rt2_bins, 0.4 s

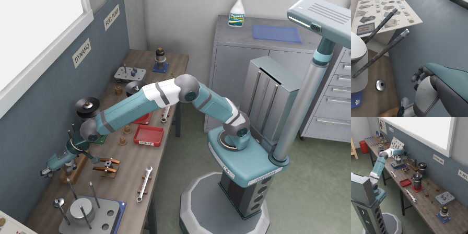R 789 -90 125, 21 -19 -96, 98 9 19, 30, tips 16 15 107, 16 78 107, 6 43 74. Base. Camera 667 636 986, -32 -65 -68, -90 44 1

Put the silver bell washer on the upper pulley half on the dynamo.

0 156 148 80 120 157 148 174 128 128 128 128 128 128 128 128 128 128 128 128
